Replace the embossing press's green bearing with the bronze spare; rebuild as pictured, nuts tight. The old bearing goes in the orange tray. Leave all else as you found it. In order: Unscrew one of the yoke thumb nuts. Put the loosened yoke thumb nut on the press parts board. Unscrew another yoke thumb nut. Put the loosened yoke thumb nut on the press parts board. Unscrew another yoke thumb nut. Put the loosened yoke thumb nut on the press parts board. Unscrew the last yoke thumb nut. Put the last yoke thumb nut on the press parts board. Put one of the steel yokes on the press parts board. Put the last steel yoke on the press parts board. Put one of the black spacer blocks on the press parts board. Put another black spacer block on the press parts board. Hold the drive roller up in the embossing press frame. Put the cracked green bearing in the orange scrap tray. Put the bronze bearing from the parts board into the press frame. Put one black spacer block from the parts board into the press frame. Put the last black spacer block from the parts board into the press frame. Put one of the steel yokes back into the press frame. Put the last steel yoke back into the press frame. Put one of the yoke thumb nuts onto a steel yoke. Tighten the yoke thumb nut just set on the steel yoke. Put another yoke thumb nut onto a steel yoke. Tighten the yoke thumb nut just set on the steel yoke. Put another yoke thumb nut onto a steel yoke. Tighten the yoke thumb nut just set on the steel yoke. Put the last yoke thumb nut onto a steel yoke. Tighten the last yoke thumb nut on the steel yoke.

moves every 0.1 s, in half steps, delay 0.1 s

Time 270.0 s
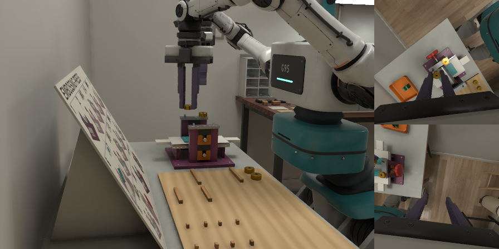C512 R512533584500600500480500598060e551491642 L501545521500600499597500477023e544468459

L492514510502490501500e499502515
hold
hold
L501498498500500500500
L500500500
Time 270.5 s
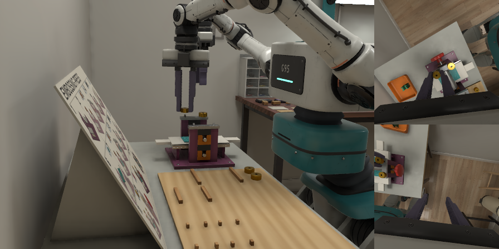C512 R512533584500600500480500598060e551491642 L499547523500600500599500484023e543468463

L500506500
L500512500
L501512498
L500510500
L500506500
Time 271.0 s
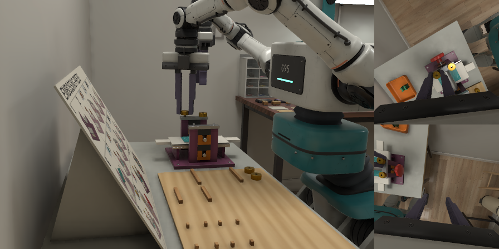C512 R512533584500600500480500598060e551491642 L499549523500600500599500484023e543469463

hold
hold
L500502500500550500500
L500502500500600500500
L500502500500616500500
L500502500500618500500
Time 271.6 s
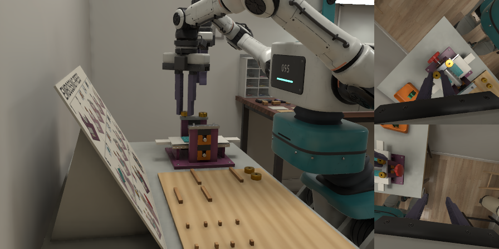C512 R512533584500600500480500598060e551491642 L499550523500600500586500449023e541472461

L500502500500618500500
L500502500500618500500
L500502500500616500500
L499502502500616500500
L499502502500618500500e489520496
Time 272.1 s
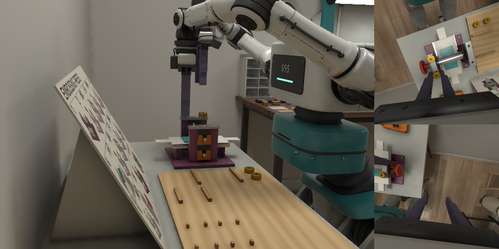C512 R512533584500600500480500598060e551491642 L499550523500600500492500400023e536479457

L499502502500618500500
L499502502500618500500
L499502502500618500500
L499502502500618500500
L499502502500616500500
